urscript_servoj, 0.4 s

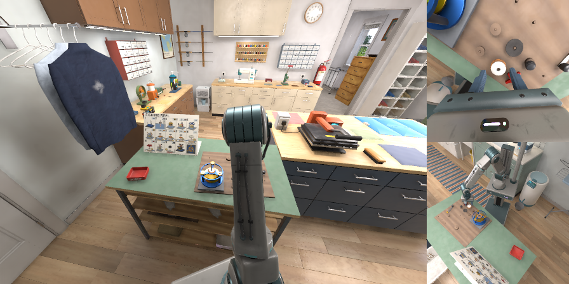R joints 7 28 -27 116 20 40 -69, 462 -211 906, 0 1 -100, 38 -92 -1, 52. Torso joints 508. Base. Camera 22 123 1540, 78 -26 -57, -31 -95 0
servoj([0.1186, 0.4961, -0.4656, 2.0218, 0.3556, 0.7014, -1.2052])
rq_move(133)
set_torso([0.508])
set_base([0.000, 0.000, 0.0000])

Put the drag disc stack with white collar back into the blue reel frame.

servoj([0.1568, 0.5577, -0.4207, 2.0354, 0.3970, 0.6271, -1.2406])
set_base([0.000, 0.000, -0.0002])
